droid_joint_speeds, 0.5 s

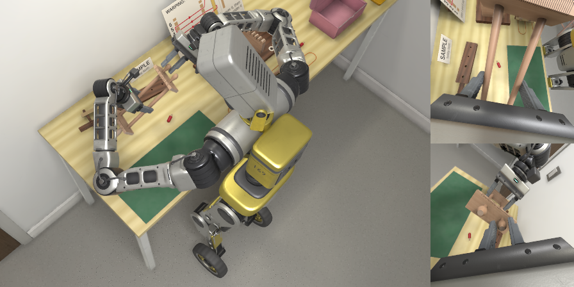R joints 71 45 -61 120 -89 55 -59, 418 -9 325, 21 79 -57, 69 29 66, 25. L joints 57 40 -46 100 -83 93 -52, 425 110 227, -15 -56 -82, -97 26 0, 72. Torso joints 458. Base. Camera -266 623 1557, 26 -38 -89, -74 -67 6

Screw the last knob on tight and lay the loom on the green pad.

[0.01, 0.01, -0.02, 0.00, 0.01, -0.01, -1.74, 0.92, 0.00, 0.00, 0.00, 0.00, 0.00, 0.00, 0.00, 0.41, 0.000, 0.000, 0.000, 0.000]
